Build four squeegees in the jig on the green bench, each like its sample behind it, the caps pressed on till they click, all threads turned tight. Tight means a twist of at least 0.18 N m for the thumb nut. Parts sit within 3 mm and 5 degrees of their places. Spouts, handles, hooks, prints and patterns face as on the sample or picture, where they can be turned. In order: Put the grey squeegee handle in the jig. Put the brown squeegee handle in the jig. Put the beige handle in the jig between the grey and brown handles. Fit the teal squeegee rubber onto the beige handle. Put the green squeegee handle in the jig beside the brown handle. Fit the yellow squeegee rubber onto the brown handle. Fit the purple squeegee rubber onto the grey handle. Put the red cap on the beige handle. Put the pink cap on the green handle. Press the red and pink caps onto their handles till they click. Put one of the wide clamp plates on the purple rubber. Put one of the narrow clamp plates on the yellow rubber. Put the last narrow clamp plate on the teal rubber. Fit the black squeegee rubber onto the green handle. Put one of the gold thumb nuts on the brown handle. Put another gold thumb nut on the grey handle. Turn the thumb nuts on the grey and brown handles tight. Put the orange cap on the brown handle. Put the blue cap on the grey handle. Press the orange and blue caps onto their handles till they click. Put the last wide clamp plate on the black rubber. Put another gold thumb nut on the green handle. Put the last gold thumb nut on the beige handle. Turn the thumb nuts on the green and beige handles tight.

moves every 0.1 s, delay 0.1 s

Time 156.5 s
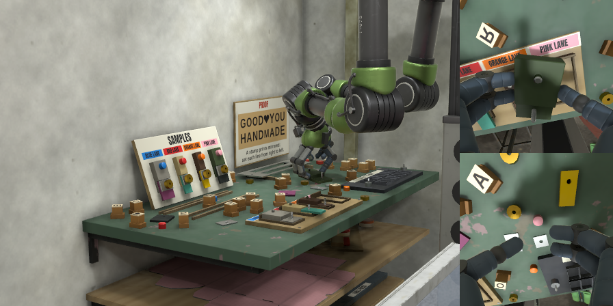C509 R573583773501600500572499569030t500476630i512523631m488523631e634526714 L563583698494600505579502561045t500531629i512470630m488470631e582527604

R507522535 L520522508497480497500
R504519515501501500500 L509517503500490499500
hold
R500503500 L501503498
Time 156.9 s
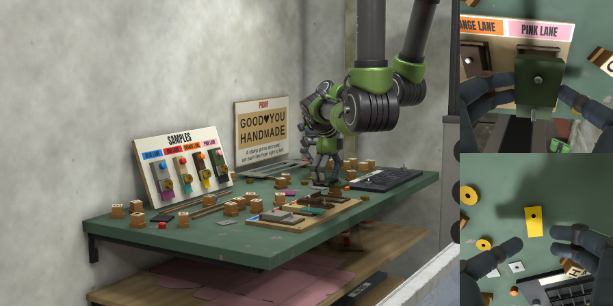C509 R576589789502600501574498567030t500476630i512523631m488523631e630524724 L572589702498600497558503581045t500531629i512470630m488470631e580527604

R500500499
hold
hold
hold
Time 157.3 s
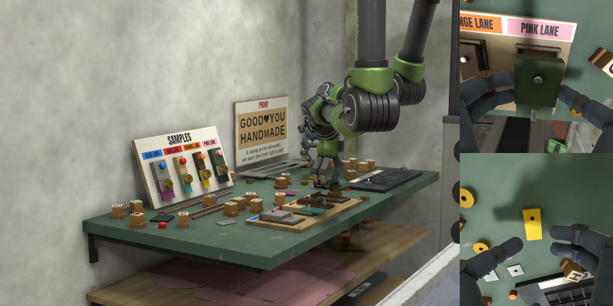C509 R576590789502600502575498567030t500476630i512523631m488523631e630524725 L573590702498600498558502582045t500531629i512470630m488470631e580527604

hold
R500499498
hold
hold
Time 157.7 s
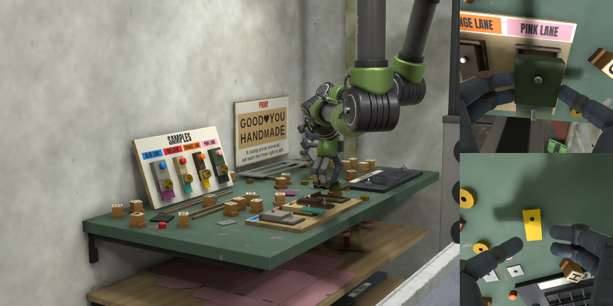C509 R576590789502600502575498567030t500476630i512523631m488523631e630524725 L573590702498600498558502582045t500531629i512470630m488470631e580527604

hold
R499510499 L499507498500500501500
R498521499 L498514497500499502500
R498528499 L498518497
R499527498 L499518498501500502500
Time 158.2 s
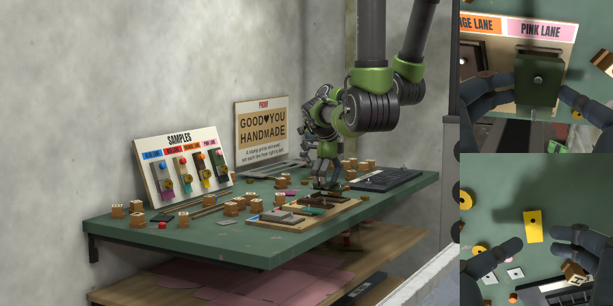C509 R576593789502600502575498567030t500476630i512523631m488523631e629523725 L572592702498600498557503582045t500531629i512470630m488470631e580527604

R500521498 L500515498
R500514499t500505500i500496500m500495500 L501511498
R500508499i500495500 L501507498
R500504499t500505500i500495500m500495500 L501504499t500495499i500505499m500504499
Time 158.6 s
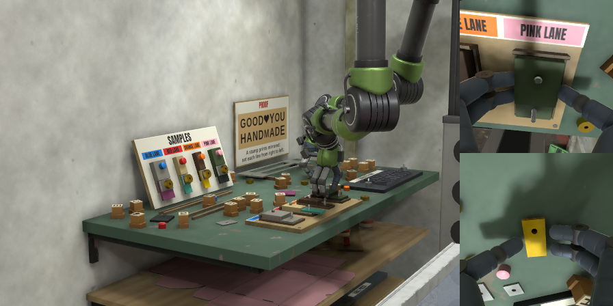C509 R575601789502600501575498567028t500477630i512522631m488522631e628523726 L572597701496600499557503582045t500531629i512470630m488470630e580527604

Rt500505500i500495500m500495500 L500501499t500498500i500502500m500501500
Rt500501500i500495500m500495500 L500498499t500501500i500499500m500499500
Rt500501500i500499500m500499500 Lt500502502i500498501m500498501
Rt500503498i500498498m500498498 L500496499t500503503i500497502m500497502
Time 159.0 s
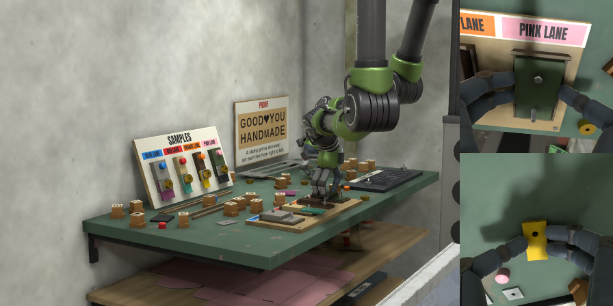C509 R575602789502600502575498567019t500482630i512518631m488517631e628523727 L572598701496600499557503582046t500532629i512469631m488469631e580527604

Rt500505497i500497498m500497498 L500491499m500498502
R501499499t500506496i500496497m500495497 L500484500t500502503i500498502m500498503
R501491499t500506497 L498473502500506500500i500498502m500498502
R501481499i500495498 L494464507500513499500
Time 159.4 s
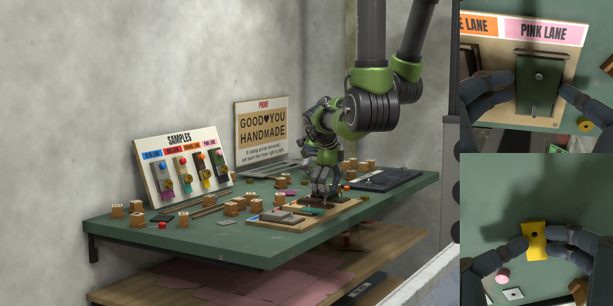C509 R575602789501600502575498567017t500483629i512517630m488517631e628523727 L572596701496600499557503582052t500535632i512466633m488466633e580527604

R500465499 L481463520499527499500
R500454499 L467469535499539499500
R500454499 L455481548499549499500
R500461499 L448491556499553498500
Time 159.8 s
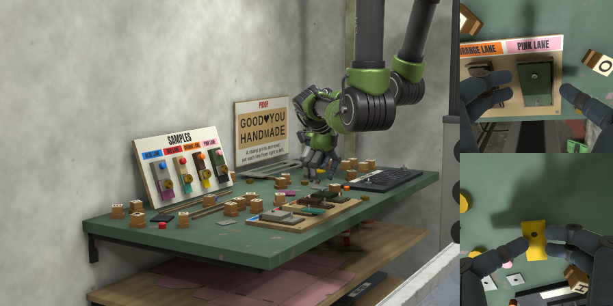C509 R575593789501600502575498567017t500483629i512517630m488517631e629523725 L567585707496600499575503566054t500536634i512465634m488465634e579527612

R500475499 L447500558499554498500
L451507554499551498500
L465515538499540499500
L480520521500527499500
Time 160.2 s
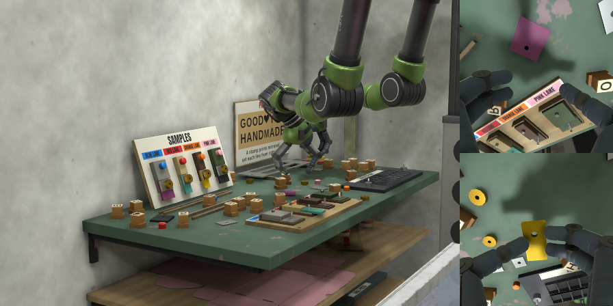C509 R575583789502600502575498567017t500483629i512517630m488517631e630524724 L550585726497600500599503512054t500536634i512465634m488465634e566521643

L492517507500514500500
R501498498
hold
hold
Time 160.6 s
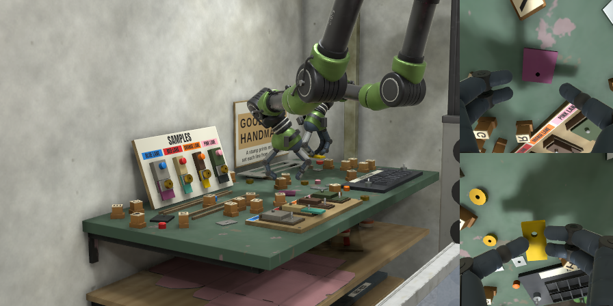C509 R575583789502600502575498567017t500483629i512517630m488517631e630524724 L545590731498600500599502489054t500536634i512465634m488465634e561514655

hold
L501511499500501500500
L501521499501502500500
L501527499
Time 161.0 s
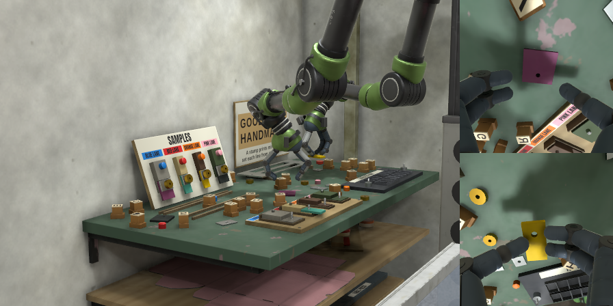C509 R575583789502600502575498567017t500483629i512517630m488517631e630524724 L545591732498600500599502488054t500536634i512465634m488465634e561514656

L501526499
L500520499
L500514499t500496496i500505496m500504496
L500508498500500500500t500495496m500505496
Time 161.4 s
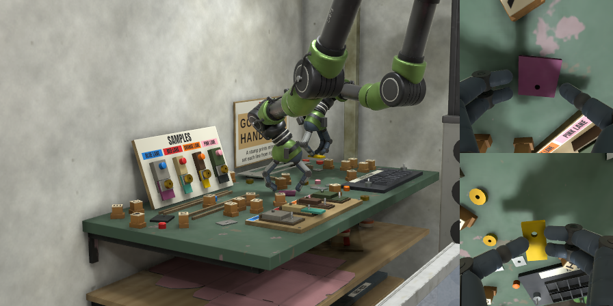C509 R575583789502600502575498567017t500483629i512517630m488517631e630524724 L545600732498600500599502487054t500536634i512465634m488465634e559512659

Li500505497m500505497
L501501499t500496499i500504499m500504499
R500499497 Lt500494500i500505500m500505500
R500499491 L501500499t500499500i500501500m500501500
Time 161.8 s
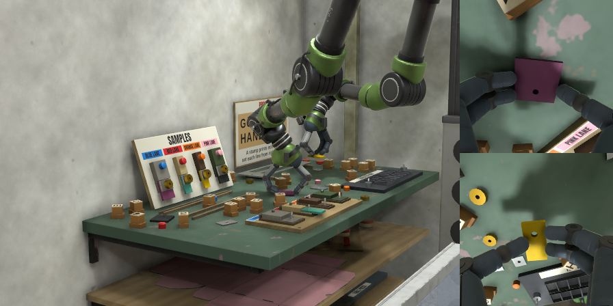C509 R575583789502600502575498567017t500483629i512517630m488517631e630524724 L545602732498600500599502487044t500531630i512470631m488470631e559511660

R500499481500499500500 Lt500498498i500502499m500502499
R499499467 Lt500497498
R499499454499498500500 L500499498t500495498i500503499m500503499
R499499443500497500500 L500493498t500496499
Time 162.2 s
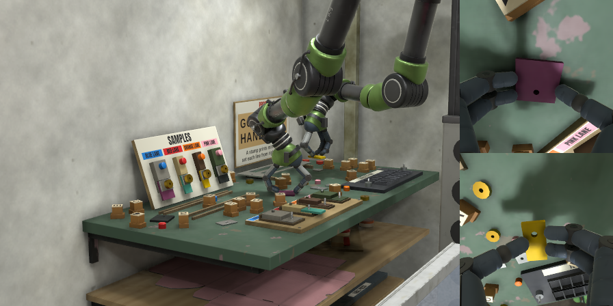C509 R575583784502600502574498567017t500483629i512517630m488517631e631525720 L545602732498600500599502487042t500530629i512471630m488471630e559511661

R499499436500496500500 L500485498
R499499432500496500500 L500471498501502500500t500497499i500504499m500504499
R499499430499496500500 L498459497502505501500t500496499
R499499430499496501500 L492454494508518505500t500495498i500504499m500504499
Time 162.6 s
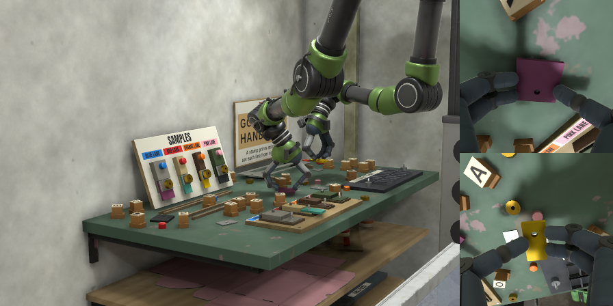C509 R574583765502600502572497570017t500483629i512517630m488517631e638527707 L545598732498600500599502486039t500528629i512472630m488472630e560512658

R499500430499496501500 L483456491514532510500t500494498i500505499m500505499
R499500430499496501500 L475470487519542516500
R499500430499496500500 L470484483520546520500t500493498
R499499431499496500500 L472494467515549522500
